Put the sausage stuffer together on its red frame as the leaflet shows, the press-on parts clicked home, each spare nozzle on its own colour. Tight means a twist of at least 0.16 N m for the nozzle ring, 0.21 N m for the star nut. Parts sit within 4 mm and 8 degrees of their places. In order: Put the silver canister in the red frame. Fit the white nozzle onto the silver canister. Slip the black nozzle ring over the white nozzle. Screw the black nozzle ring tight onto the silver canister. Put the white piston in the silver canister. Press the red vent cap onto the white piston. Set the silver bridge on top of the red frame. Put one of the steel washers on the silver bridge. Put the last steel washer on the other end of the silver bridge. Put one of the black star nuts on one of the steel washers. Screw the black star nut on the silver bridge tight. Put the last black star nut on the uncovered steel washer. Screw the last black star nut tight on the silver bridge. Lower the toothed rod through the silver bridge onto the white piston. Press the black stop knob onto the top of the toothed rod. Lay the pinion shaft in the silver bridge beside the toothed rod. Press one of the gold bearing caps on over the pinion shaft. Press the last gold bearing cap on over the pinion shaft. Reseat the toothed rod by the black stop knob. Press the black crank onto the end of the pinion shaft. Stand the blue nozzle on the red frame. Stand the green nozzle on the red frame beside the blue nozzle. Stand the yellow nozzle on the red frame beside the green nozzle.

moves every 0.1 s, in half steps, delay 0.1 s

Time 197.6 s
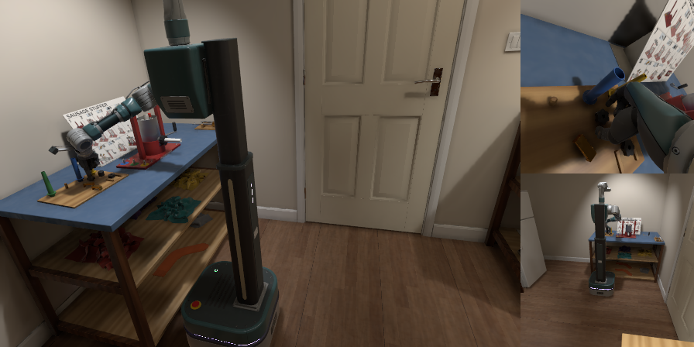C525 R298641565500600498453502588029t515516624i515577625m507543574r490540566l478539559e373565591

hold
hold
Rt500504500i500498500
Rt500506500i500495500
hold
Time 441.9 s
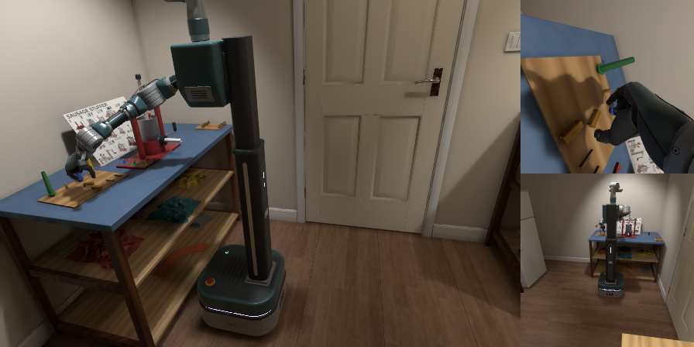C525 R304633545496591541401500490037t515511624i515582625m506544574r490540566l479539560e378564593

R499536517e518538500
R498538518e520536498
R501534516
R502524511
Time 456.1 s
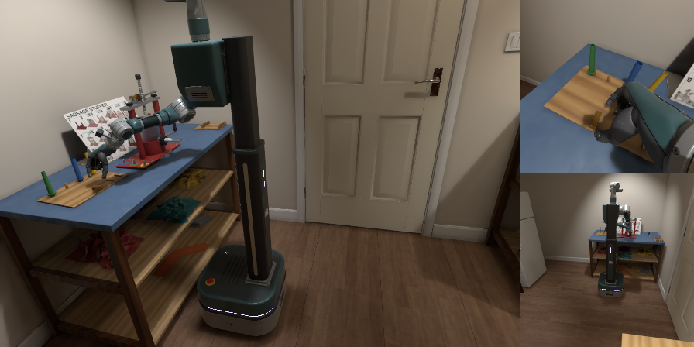C525 R318631546488590458404500527036t515512625i515582626m506544574r490540566l478539560e401589624

hold
hold
hold
R502512493500502500500
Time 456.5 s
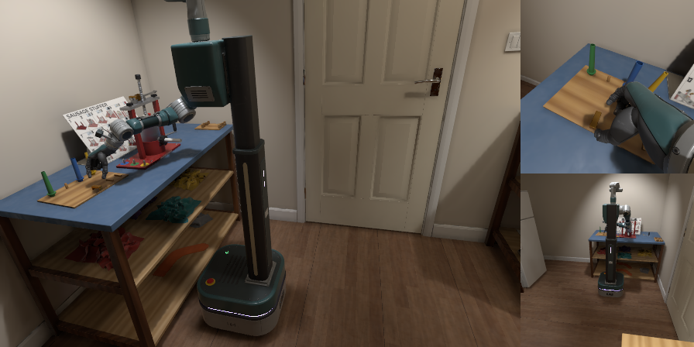C525 R317631546488590458404500527036t515512625i515582626m506544574r490540566l478539560e401589624

R501528489
R498538483
R495542483501500501500
R497536484
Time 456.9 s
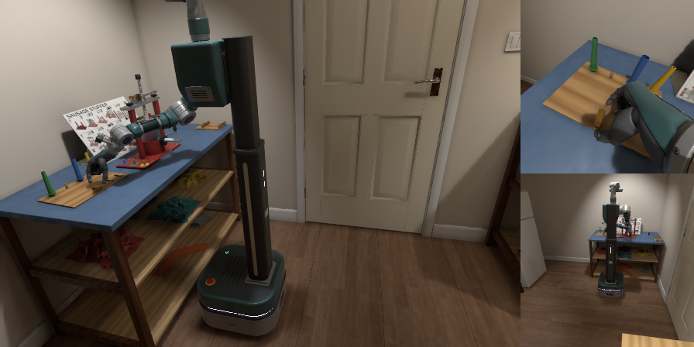C525 R317637543488590458404500528036t515512625i515582626m506544574r490540566l478539560e402590621

R499524487
R500512492
hold
hold
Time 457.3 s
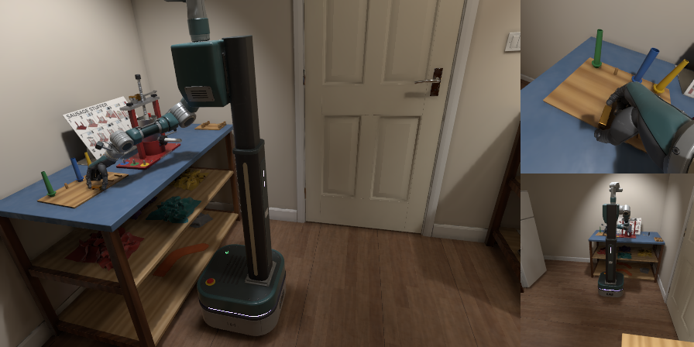C525 R316642541488590458404500528036t515512625i515582626m506544574r490540566l478539560e402592617

Rt500503500i500498500
Rt500505500i500496500
hold
Rt500504500i500495500
Rt500504500i500495500
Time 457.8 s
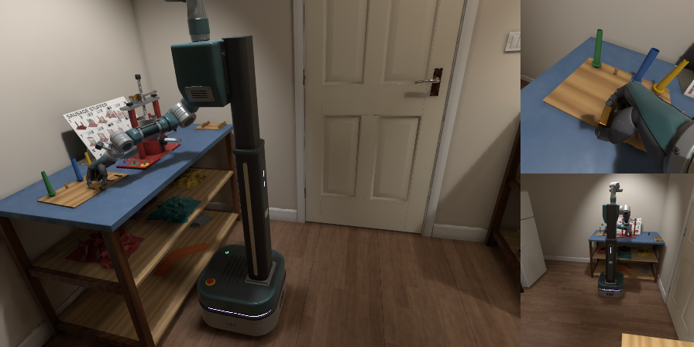C525 R316642541487590458404500528030t515516625i515579626m506544574r490540566l478539560e402592617

Ri500494500
Rt500504500i500494500
Rt500504500i500493500
Rt500506499i501492498
R501500499t501521495i503478494m500500497r500500498l500500498
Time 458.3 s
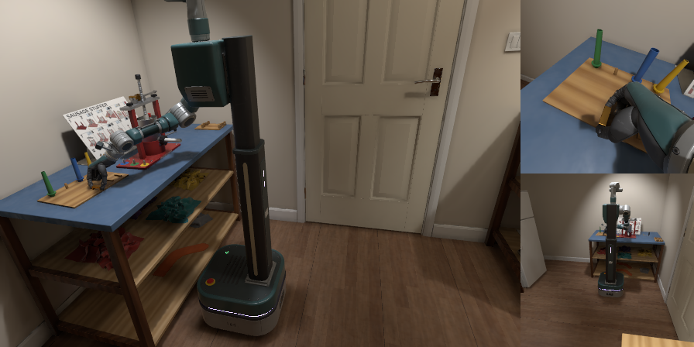C525 R316642541487590458404500528024t515519625i515573626m506544574r490540566l478539560e402592617

Rt503535488i505466487r500500497l501500497
Rt504540485i506463484m500500497
Ri504462483m500500497r500500497l501501497
Ri503461483m500500497r500500497
